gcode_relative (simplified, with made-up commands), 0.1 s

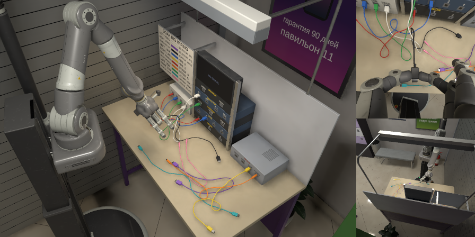R 455 173 187, 38 1 -92, 26 -96 10, 12, tips 0 -20 158, 30 98 176, 0 15 160, -30 103 173. Camera 146 -994 1338, 25 68 -69, 94 -35 0

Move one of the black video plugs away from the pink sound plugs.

G91 G1 X-8.2 Y16.0 Z-10.4 A-0.1 B-0.2 C-2.4 S0.0
